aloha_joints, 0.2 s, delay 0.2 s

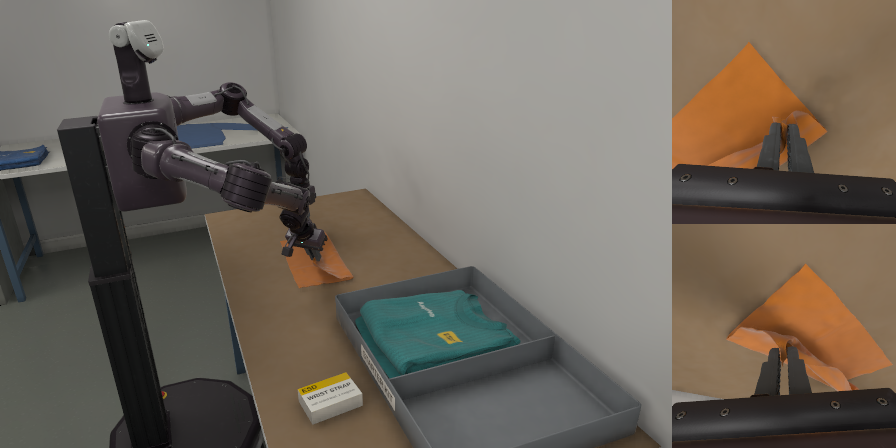R joints 81 56 -111 111 -34 -16 88, 481 -138 890, 34 36 -87, -72 69 0, 8. L joints 94 27 -123 85 -57 2 99, 532 161 877, 8 0 -100, 76 65 6, 8. Torso joints 795. Base. Camera 107 -1569 1645, 27 87 -40, 95 -32 -5
[1.641, 0.479, -2.145, 1.484, -0.997, 0.037, 1.720, 0.07, 1.412, 0.982, -1.941, 1.944, -0.591, -0.282, 1.538, 0.07, 0.795, 0.000, 0.000, 0.000]

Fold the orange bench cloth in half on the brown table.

[1.625, 0.489, -2.144, 1.497, -0.989, 0.026, 1.730, 0.07, 1.384, 0.992, -1.951, 1.956, -0.560, -0.310, 1.528, 0.04, 0.795, 0.000, 0.000, 0.000]
